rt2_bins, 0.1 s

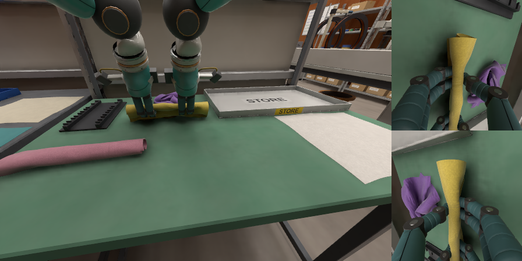R 592 -40 39, 49 0 -87, -87 0 -49, 1, tips 0 -15 145, 12 3 147, -12 3 147. L 598 65 40, 48 0 -87, 87 0 48, 4, tips 0 12 145, 12 -9 147, -12 -9 146. Base. Head -9 31. Camera 197 -13 201, 84 -13 -52, -15 -99 0

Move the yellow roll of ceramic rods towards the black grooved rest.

0 125 128 127 129 129 128 255 128 126 129 128 129 128 128 129 129 125 128 127 128 129 128 255 128 128 128 128 128 128 128 128 128 128 128 128 128 128
